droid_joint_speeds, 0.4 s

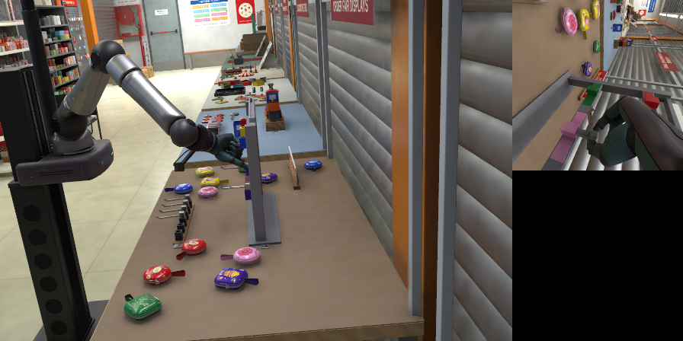R joints 39 53 -1 74 -111 -68 -6, 650 -241 175, 79 0 -61, -1 100 -1, 4, tips 15 32 124, 16 58 126, 7 45 63, -10 43 56, -22 42 50. Torso joints 674. Base. Camera 702 -1714 617, -1 95 -30, 100 -1 -9

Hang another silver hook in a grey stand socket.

[0.00, 0.04, 0.00, 0.00, 0.01, 0.01, -0.04, 1.00, 0.000, 0.000, 0.000, 0.000, 0.000, 0.000, 0.000, 0.000, 0.000, 0.000, 0.000, 0.000, 0.000, 0.000, 0.000, 0.000, 0.000, 0.000, 0.000]
